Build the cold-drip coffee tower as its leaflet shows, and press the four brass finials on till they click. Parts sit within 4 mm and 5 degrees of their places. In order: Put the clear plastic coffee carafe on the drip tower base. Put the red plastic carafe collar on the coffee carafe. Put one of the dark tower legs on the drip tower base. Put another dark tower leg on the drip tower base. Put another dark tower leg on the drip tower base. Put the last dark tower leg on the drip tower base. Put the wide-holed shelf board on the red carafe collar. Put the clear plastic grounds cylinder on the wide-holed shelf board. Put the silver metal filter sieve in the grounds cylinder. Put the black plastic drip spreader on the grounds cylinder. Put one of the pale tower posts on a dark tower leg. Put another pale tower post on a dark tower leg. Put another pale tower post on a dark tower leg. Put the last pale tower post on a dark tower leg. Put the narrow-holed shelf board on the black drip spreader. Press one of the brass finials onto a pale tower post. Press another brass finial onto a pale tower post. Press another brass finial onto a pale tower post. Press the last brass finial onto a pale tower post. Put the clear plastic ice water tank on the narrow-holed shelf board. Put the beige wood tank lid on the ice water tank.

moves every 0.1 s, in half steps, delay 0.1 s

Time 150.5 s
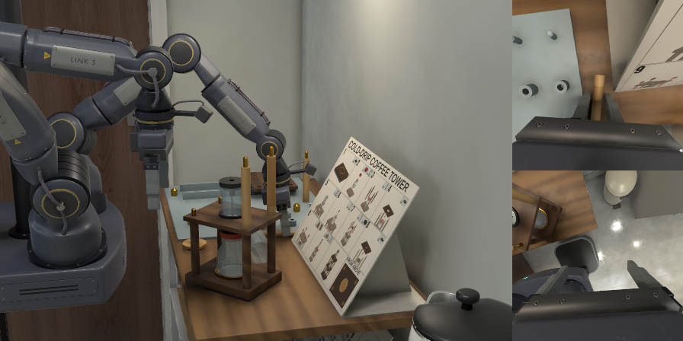C516 R453609575500600500498500400110e376536566 L517676703517599500499500400028e452562710

hold
hold
L496498500500500500481
hold
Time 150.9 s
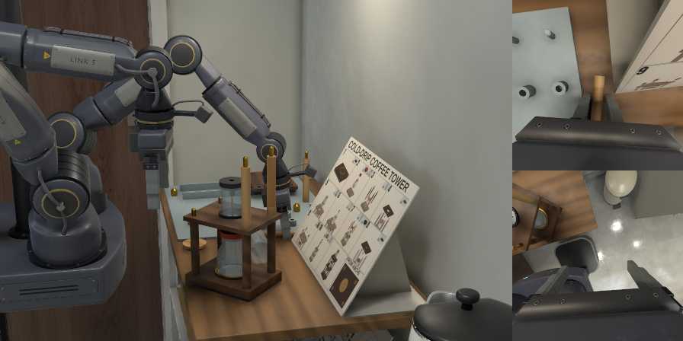C516 R453609575500600500498500400110e376536566 L517677703517599500499500400028e453563710

hold
hold
hold
hold
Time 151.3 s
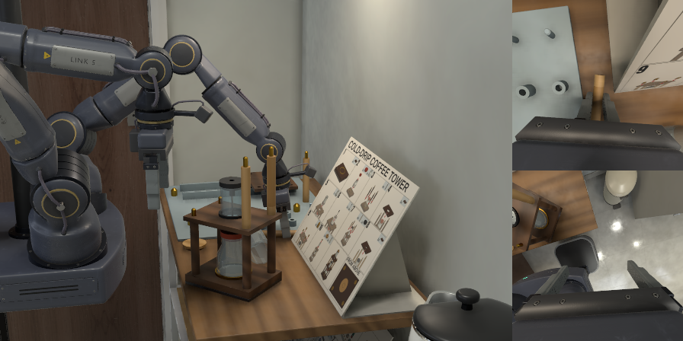C516 R453609575500600500498500400110e376536566 L517677703517599500499500400018e453563710

L500496502
L500478502
L496458500498498502500
L484442492494494510500
L474432486488488520500
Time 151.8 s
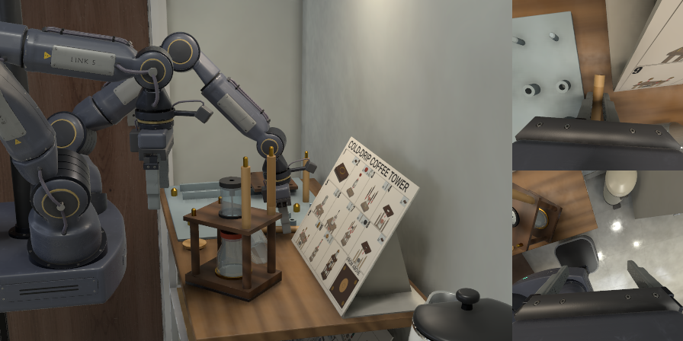C516 R453609575500600500498500400110e376536566 L517673703516599499499499400018e451560710

L466432480484484526500
L458442476482482528500
L454450474482480530500
L454454472480480530500
